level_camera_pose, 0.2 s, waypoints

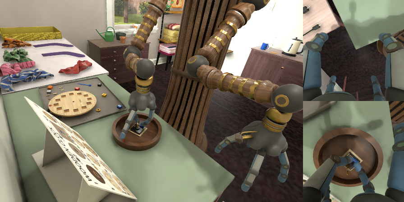R 2 554 657, 0 100 0, 86 0 -50, 9, tips 0 -15 179, 141 0 161, 0 14 178, -141 0 161. L 412 496 407, 0 100 0, -87 0 50, 195, tips 0 110 179, 110 0 179, 0 -110 179, -110 0 179. Base. Camera 603, 6 54 84, 99 -10 0
R500638414500600500586500450009t500500500i500500500m500500500r500500500 L603624352500600500413500550195t500500500i500500500m500500500r500500500 B500500500

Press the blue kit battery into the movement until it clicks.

R500641414501600500586499450011t500501500m500503502 L603624351
